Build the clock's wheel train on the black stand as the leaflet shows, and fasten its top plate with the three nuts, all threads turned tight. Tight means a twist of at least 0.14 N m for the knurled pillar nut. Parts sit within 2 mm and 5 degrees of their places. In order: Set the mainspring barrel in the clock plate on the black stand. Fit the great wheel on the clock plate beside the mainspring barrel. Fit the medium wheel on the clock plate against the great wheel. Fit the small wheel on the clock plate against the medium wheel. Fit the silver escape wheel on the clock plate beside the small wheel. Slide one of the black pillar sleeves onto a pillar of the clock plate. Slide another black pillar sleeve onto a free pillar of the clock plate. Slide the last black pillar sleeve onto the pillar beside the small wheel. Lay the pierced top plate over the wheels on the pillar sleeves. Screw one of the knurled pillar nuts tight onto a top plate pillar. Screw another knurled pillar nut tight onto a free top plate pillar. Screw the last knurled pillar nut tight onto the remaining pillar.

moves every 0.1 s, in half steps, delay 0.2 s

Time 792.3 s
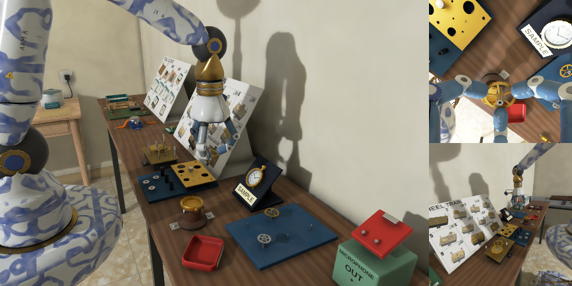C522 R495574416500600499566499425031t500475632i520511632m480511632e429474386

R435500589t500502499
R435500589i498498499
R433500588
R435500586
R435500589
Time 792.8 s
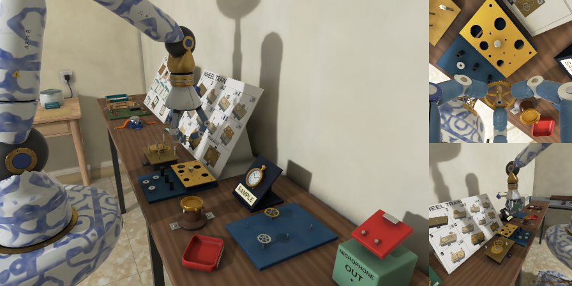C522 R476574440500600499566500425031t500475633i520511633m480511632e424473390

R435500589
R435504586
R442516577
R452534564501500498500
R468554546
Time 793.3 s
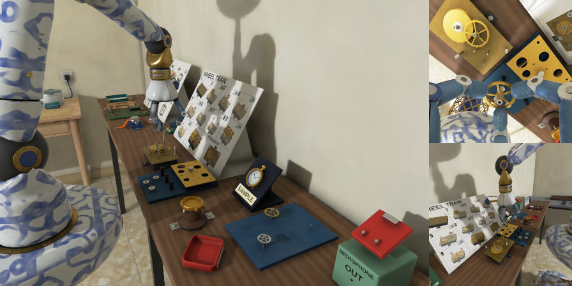C522 R457576465500600499566500425031t500475633i520511633m480511632e424476400

R479564529
R489554514
R497536503
R500516500
R501506498
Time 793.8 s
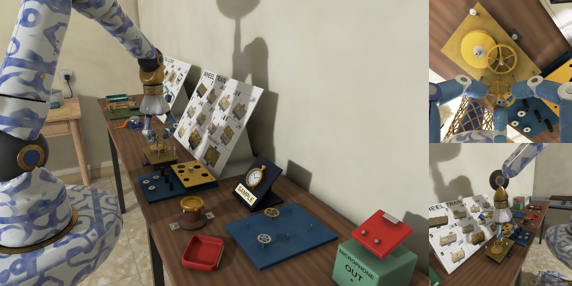C522 R453589471500600499566499425031t500475633i520511633m480511632e426480409

hold
hold
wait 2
R498500499
R498504499
R500508500
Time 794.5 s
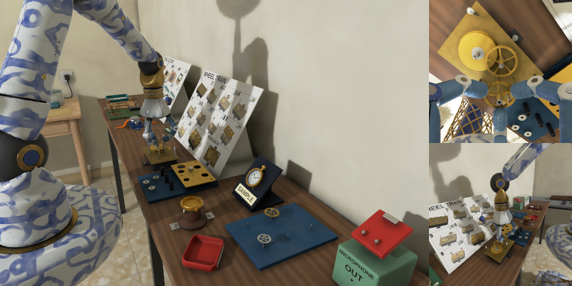C522 R453590471500600500566500425031t500475633i520511633m480511632e426480409

R500510500
hold
hold
R500498500
R501490498
hold
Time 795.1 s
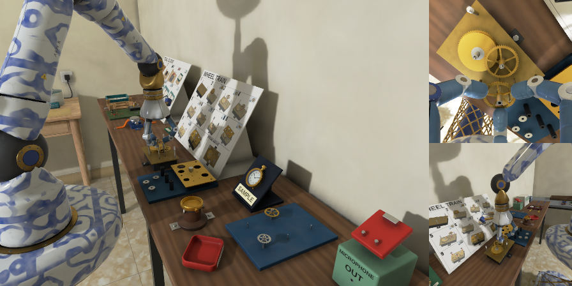C522 R453591471500600500566500425031t500475632i520511632m480511632e426481410

R500494500
hold
hold
R502502501
R500504503
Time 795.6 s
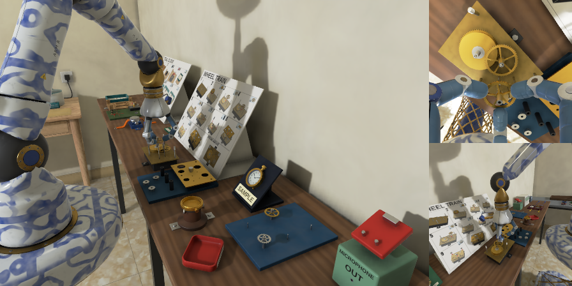C522 R453589471500600500566500425031t500475632i520511632m480511632e426480409

R500506503
R500506500
R501508498
R500508500
R500506500
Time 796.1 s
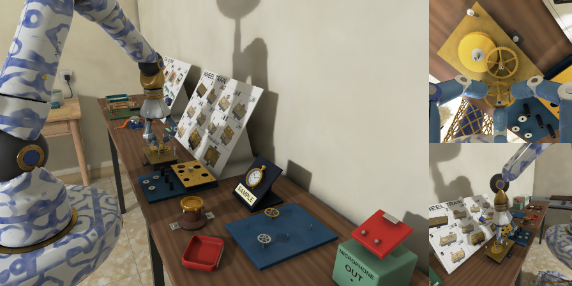C522 R453591471500600500566500425031t500475632i520511632m480511632e427481410

hold
hold
hold
R500506500
R500514500
R500520500
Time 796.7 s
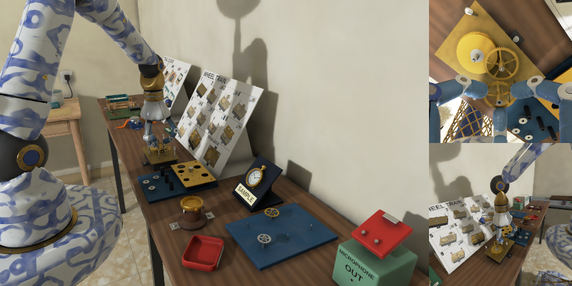C522 R453592471500600500566500425031t500475632i520511632m480511632e427481411

R500522497
R500520497
R500518500
R500514500
R500510500
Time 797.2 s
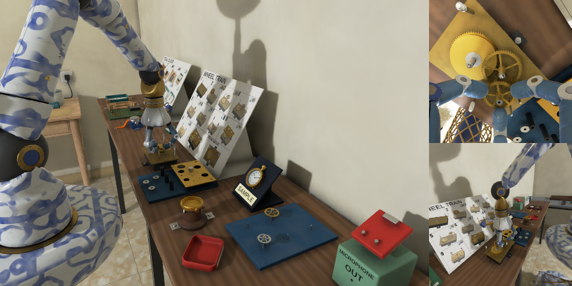C522 R453598471500600500566500425031t500475632i520510632m480511632e428483413

hold
hold
Rt500501500i499500500m501499500
Rt500500499i499500500m501500500
Rt500499500i501500500m499501500
Rt500498500i502501500m498501500
